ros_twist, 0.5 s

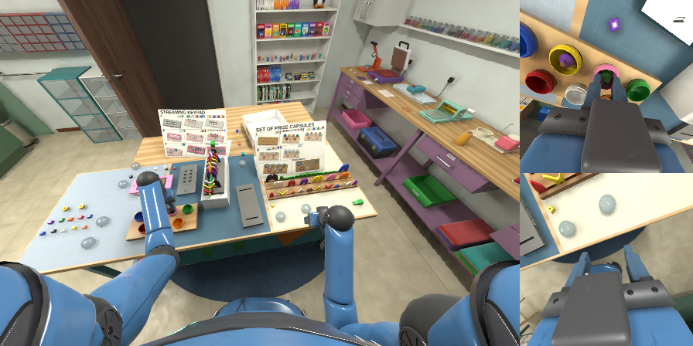R 431 -227 966, 41 0 -91, 1 -100 0, 63. L 534 434 879, 0 0 -100, 43 -90 0, 22. Base. Head 0 49. Camera 109 0 1630, 66 0 -75, 0 -100 0

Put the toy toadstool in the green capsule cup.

right_twist: {linear: {x: 0.000, y: 0.000, z: 0.000}, angular: {x: 0.00, y: 0.00, z: 0.00}}
right_gripper: {position: 0.063}
left_twist: {linear: {x: 0.001, y: -0.002, z: 0.074}, angular: {x: 0.00, y: 0.00, z: 0.00}}
left_gripper: {position: 0.022}
cmd_vel: {linear: {x: 0.000, y: 0.000}, angular: {z: 0.000}}
head: {pan: 0.00, tilt: 0.00}
